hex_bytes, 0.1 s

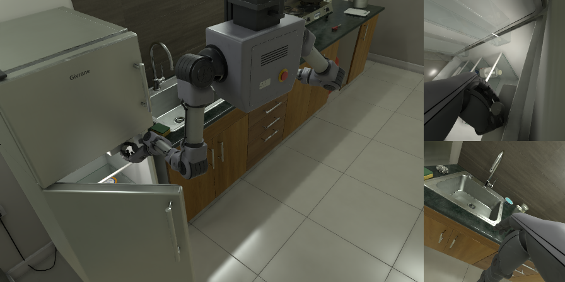R 199 893 1591, 0 100 0, -63 0 78, 96, tips 15 -12 123, 26 105 124, 5 106 125, -16 106 122, -40 102 103. L -457 982 1200, -73 0 68, 44 -76 47, 22, tips 15 -26 124, 22 -65 124, 5 -62 126, -12 -59 122, -31 -60 109. Base. Camera 1943, -2 62 78, 100 4 0

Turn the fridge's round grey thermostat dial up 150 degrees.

8008008008008008000008008008008008008008008008008008008008008008007FC7FD80180C8119C5EE67FF7F47F4800800800800800800800800800800800800800800800
